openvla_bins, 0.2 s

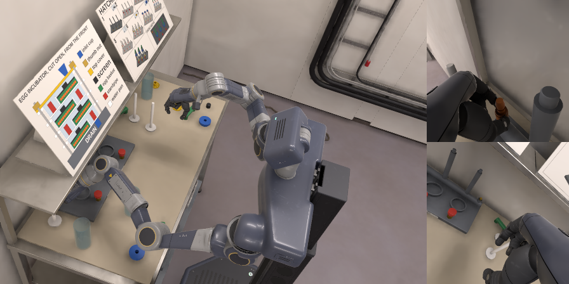R -146 -109 1705, -22 63 75, -92 -39 6, 25, tips 15 19 125, 15 75 125, 6 43 74, -10 40 66, -21 39 59. L -571 183 1590, -62 32 72, 59 -43 69, 5, tips 17 -34 124, 16 -63 126, 7 -44 66, -10 -41 58, -20 -38 54. Base. Camera 2344, 17 -64 -75

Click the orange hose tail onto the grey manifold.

128 128 128 128 128 128 68 128 128 128 128 128 128 128 128 128 128 128 128 128 128 128 128 129 128 128 128 128 0 128 128 128 128 128 128 128 128 128 128 128 128 128 128 128 128 128 128
